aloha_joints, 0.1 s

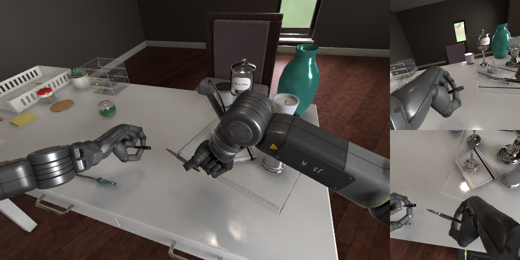R joints 90 4 -72 87 -107 78 -67, 481 184 89, -39 67 -64, 76 -16 -63, 0, tips 18 36 106, 19 54 107, 6 45 63, -10 43 56, -22 42 51. L joints 51 92 -55 123 18 -18 99, 524 335 80, 46 -43 -78, -89 -18 -42, 1, tips 18 -34 106, 19 -56 108, 7 -44 66, -10 -42 59, -22 -41 53. Torso joints 152. Camera 187 34 478, 71 30 -63, 34 -94 -7
[0.891, 1.601, -0.962, 2.141, 0.317, -0.321, 1.736, 0.01, 0.018, -0.034, 0.106, 0.019, -0.056, 0.108, 0.007, -0.044, 0.066, -0.010, -0.042, 0.059, -0.022, -0.041, 0.053, 1.573, 0.065, -1.262, 1.510, -1.873, 1.367, -1.174, 0.00, 0.018, 0.036, 0.106, 0.019, 0.054, 0.107, 0.006, 0.045, 0.063, -0.010, 0.043, 0.056, -0.022, 0.042, 0.051, 0.152]

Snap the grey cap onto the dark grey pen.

[0.837, 1.616, -0.911, 2.104, 0.509, -0.162, 1.469, 0.00, 0.019, -0.035, 0.106, 0.019, -0.052, 0.106, 0.007, -0.044, 0.066, -0.010, -0.042, 0.059, -0.021, -0.041, 0.053, 1.616, 0.027, -1.299, 1.470, -1.872, 1.415, -1.239, 0.00, 0.019, 0.041, 0.104, 0.020, 0.049, 0.104, 0.006, 0.045, 0.063, -0.010, 0.043, 0.056, -0.021, 0.042, 0.051, 0.152]
